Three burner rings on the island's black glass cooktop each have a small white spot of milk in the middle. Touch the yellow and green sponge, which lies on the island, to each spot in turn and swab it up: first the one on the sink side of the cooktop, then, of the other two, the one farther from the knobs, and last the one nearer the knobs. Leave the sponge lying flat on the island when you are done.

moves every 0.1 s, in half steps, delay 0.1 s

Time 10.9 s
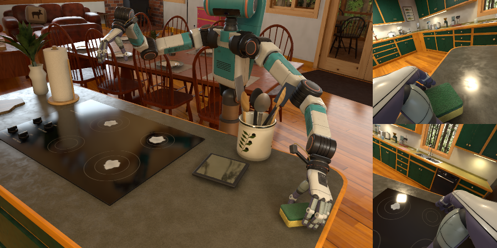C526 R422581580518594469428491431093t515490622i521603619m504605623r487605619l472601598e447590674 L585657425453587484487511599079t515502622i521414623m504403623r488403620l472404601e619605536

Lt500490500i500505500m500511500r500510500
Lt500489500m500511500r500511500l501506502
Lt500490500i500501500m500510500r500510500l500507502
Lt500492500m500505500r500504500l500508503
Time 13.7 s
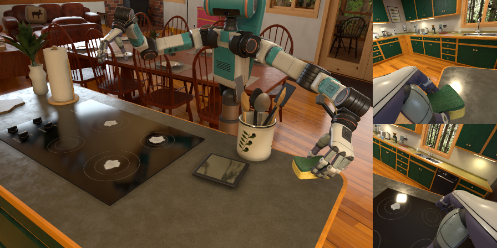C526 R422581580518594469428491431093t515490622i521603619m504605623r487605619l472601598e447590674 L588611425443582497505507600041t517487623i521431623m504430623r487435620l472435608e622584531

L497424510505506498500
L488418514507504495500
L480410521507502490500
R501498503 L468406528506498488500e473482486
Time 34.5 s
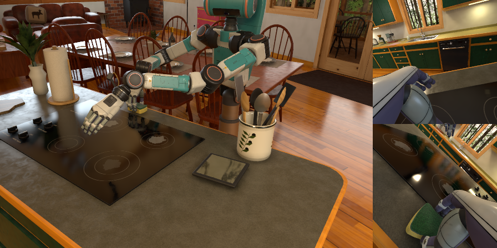C526 R435658626502600498455499411042t517515623i521574623m504571623r488568620l472567608e465614729 L415623502452587511540510591086t515503622i521402621m504402623r488401619l472403601e524594550

hold
R500500500
hold
Rm500498500
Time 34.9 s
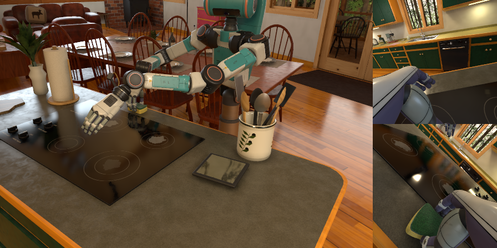C526 R435658626502600498455499411042t517515623i521574623m504571623r488568620l472567608e465614729 L415623502452587511540510591086t515503622i521402621m504402623r488401619l472403601e525594550

Rt498502500i500503500m500505501r500505501l499507500
Rt498491500i500515500m500518501r500518502l499518498
Rt498484499i500522498m500520500r500526500l499523496
Rt499485498i500520497m500521498r500521499l499522494
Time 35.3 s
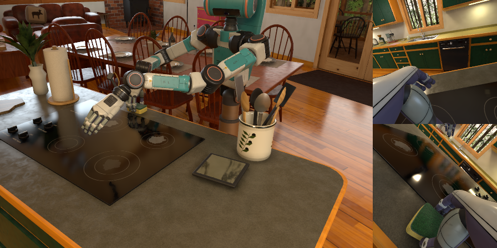C526 R435658626502600498455499411064t515507623i521587623m504585625r487583622l471583606e465614729 L416623502452587511540510591086t515503622i521402621m504402623r488401619l472403601e525594550

Rt499489498i500511497r500517497l501513495
Rt500496499i500504499r500508499l501507497
R502498501
R500496500 L500500500
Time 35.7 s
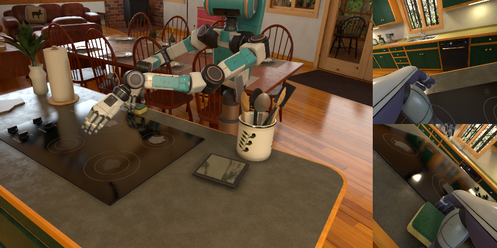C526 R435658627501600498455498411086t515497622i521598621m504598623r487599620l472596601e465614729 L416622502452587511540511591086t515503622i521402621m504402623r488401619l472403601e525594550

R499482497i500499500r500499500
R501464498
R500448500
R500436500
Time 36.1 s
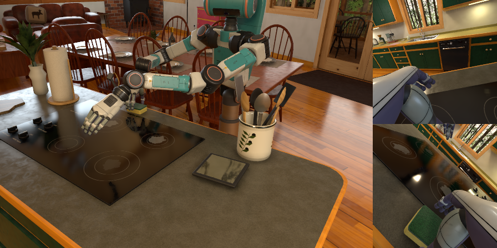C526 R435651626501600498455498410086t515497622i521597621m504598623r487598620l472597601e464612729 L415623502452587511540510591086t515503622i521402621m504402623r488401619l472403601e525594550

R501428503
R502422501
R500426500
R498440499
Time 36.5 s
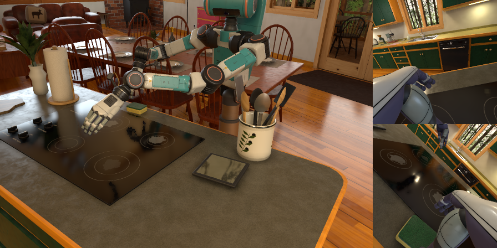C526 R435635626501600497455498411086t515497622i521597621m504598623r487598620l472597601e460607728 L415623502452587511540510591086t515503622i521402621m504402623r488401619l472403601e525594550

R500466500
L500498500
hold
R500500500 L500498500
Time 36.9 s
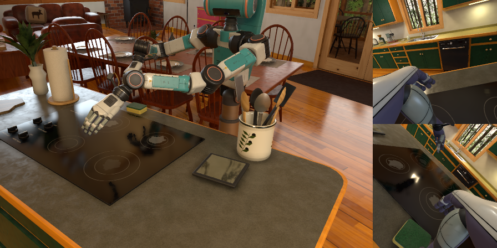C526 R435631626501600497455498411086t515497622i521597621m504598623r487598620l472597601e459605727 L415623502452587511540510591086t515503622i521402621m504402623r488401619l472403601e525594550

hold
hold
hold
hold
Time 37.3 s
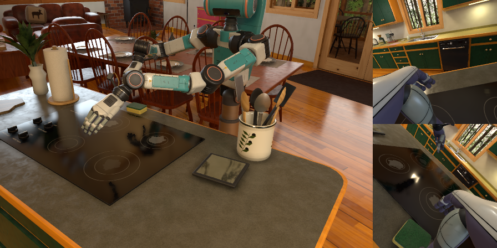C526 R435631626502600498455498411086t515497622i521597621m504598623r487598620l472597601e459605727 L415623502452587511540510591086t515503622i521402621m504402623r488401619l472403601e525594550

hold
hold
hold
hold
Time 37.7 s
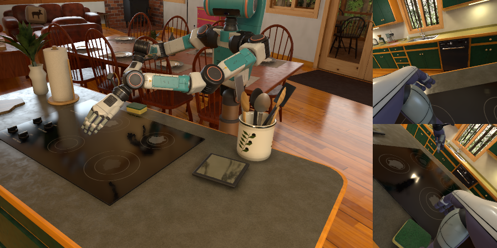C526 R435631626502600498455498411086t515497622i521597621m504598623r487598620l472597601e459605727 L415623502452587511540510591086t515503622i521402621m504402623r488401619l472403601e525594550

hold
hold
hold
hold
